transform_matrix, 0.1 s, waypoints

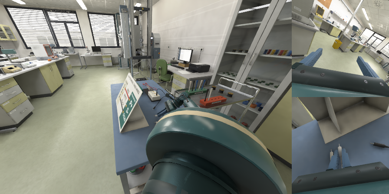R 278 -597 45, 64 42 -65, 55 -84 0, 11. L 323 462 241, 99 11 -7, 13 -94 31, 110. Base. Head -59 29. Camera 76 -78 494, 45 -75 -49, -86 -52 0
right matrix: 0.539 0.549 0.639 0.278 0.354 -0.836 0.420 -0.597 0.764 0.000 -0.645 0.045; gripper: 0.011
left matrix: 0.030 0.131 0.991 0.323 0.318 -0.941 0.115 0.462 0.948 0.311 -0.069 0.241; gripper: 0.110
base: 0.000 0.000 0.000
head: -1.029 0.507

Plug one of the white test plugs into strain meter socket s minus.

right matrix: 0.531 0.559 0.637 0.276 0.361 -0.829 0.427 -0.594 0.767 0.003 -0.641 0.060; gripper: 0.000
left matrix: 0.030 0.131 0.991 0.323 0.318 -0.941 0.114 0.462 0.948 0.311 -0.069 0.241
